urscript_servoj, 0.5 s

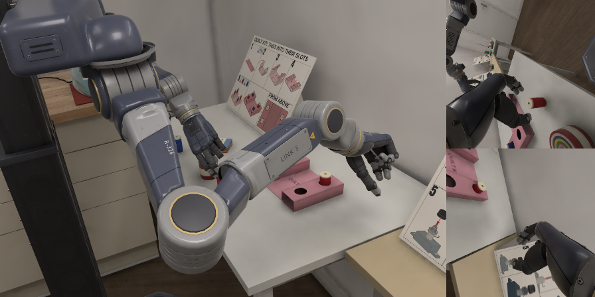R joints 83 66 -88 104 55 -50 -22, 523 -359 912, 33 -33 -88, 80 59 8, 39, tips 15 20 124, 23 74 126, 6 74 125, -10 41 65, -21 39 60. L joints 51 56 -117 128 37 -49 -27, 296 -9 847, 46 -11 -88, 25 97 1, 54, tips 15 -12 124, 23 -81 125, 6 -82 125, -10 -41 65, -21 -39 60. Torso joints 550. Base. Camera -2 -917 1391, 30 84 -46, 92 -38 -10
servoj([1.4425, 1.1472, -1.5342, 1.8140, 0.9536, -0.8692, -0.3802]) # right
rq_move(150) # right
set_thumb([0.015, 0.020, 0.124]) # right
set_index([0.023, 0.074, 0.126]) # right
set_middle([0.006, 0.074, 0.125]) # right
set_ring([-0.010, 0.041, 0.065]) # right
set_little([-0.021, 0.039, 0.060]) # right
servoj([0.8978, 0.9794, -2.0438, 2.2328, 0.6449, -0.8513, -0.4632]) # left
rq_move(111) # left
set_thumb([0.015, -0.012, 0.124]) # left
set_index([0.023, -0.081, 0.125]) # left
set_middle([0.006, -0.082, 0.125]) # left
set_ring([-0.010, -0.041, 0.065]) # left
set_little([-0.021, -0.039, 0.060]) # left
set_torso([0.550])
set_base([0.000, 0.000, 0.0000])

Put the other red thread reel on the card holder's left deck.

rq_move(151) # right
set_little([-0.021, 0.039, 0.059]) # right
servoj([0.9053, 0.9650, -2.0810, 2.1822, 0.6291, -0.8015, -0.4848]) # left
rq_move(122) # left
set_thumb([0.015, -0.016, 0.124]) # left
set_index([0.023, -0.079, 0.125]) # left
set_middle([0.006, -0.080, 0.125]) # left
set_little([-0.021, -0.039, 0.059]) # left
